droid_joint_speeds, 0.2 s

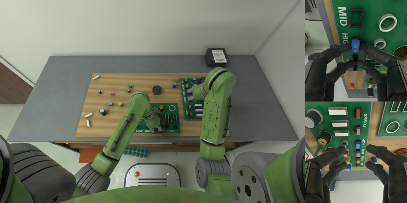R joints 4 -26 55 99 128 140 32, 467 -220 135, 34 0 -94, -1 100 0, 37, tips 18 -27 147, 18 26 147, -18 26 147, -18 -26 147. L joints -29 -40 68 79 58 -119 -107, 349 -37 47, 0 -34 -94, 100 0 0, 17, tips 18 15 145, 18 -18 146, -18 -10 146, -18 10 146. Torso joints 704. Base. Head 0 60. Camera 98 0 734, 50 0 -87, 0 -100 0

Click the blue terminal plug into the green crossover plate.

[0.00, 0.00, 0.00, 0.00, 0.00, 0.00, 0.00, 0.71, 0.000, 0.000, 0.000, 0.000, 0.000, 0.000, 0.000, 0.000, 0.000, 0.000, 0.000, 0.000, 0.00, 0.00, 0.00, 0.00, 0.00, 0.00, 0.00, 0.76, 0.000, -0.002, 0.005, 0.000, 0.000, 0.005, 0.000, -0.007, 0.004, 0.000, 0.008, 0.005, 0.000, 0.000, 0.000, 0.00, 0.00, 0.00]
